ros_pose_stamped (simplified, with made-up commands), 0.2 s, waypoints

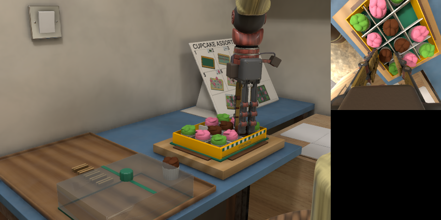R 269 -696 88, 0 0 -100, 55 -83 0, 43. Camera 125 243 393, 35 -89 -28, -93 -36 0
pose: {position: {x: 0.2692, y: -0.6957, z: 0.0884}, orientation: {x: -0.958, y: -0.288, z: -0.001, w: 0.000}}
gripper: {position: 0.0426}

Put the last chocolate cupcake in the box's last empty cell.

pose: {position: {x: 0.2742, y: -0.6881, z: 0.1033}, orientation: {x: -0.956, y: -0.292, z: -0.001, w: 0.001}}
